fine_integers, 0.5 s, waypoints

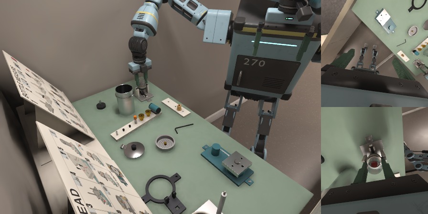R 249 -584 86, 0 1 -100, -83 56 0, 39. L 432 -15 400, 0 0 -100, 0 -100 0, 110. Camera 1119 -110 666, -73 -31 -61, -37 93 -3
24910,-58384,8599,-14660,27763,97,3886,43170,-1543,39992,31399,6,10,11000

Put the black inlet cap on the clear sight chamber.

24894,-58481,8600,-14680,27808,-19,6036,43179,-1563,39987,31400,17,8,11000
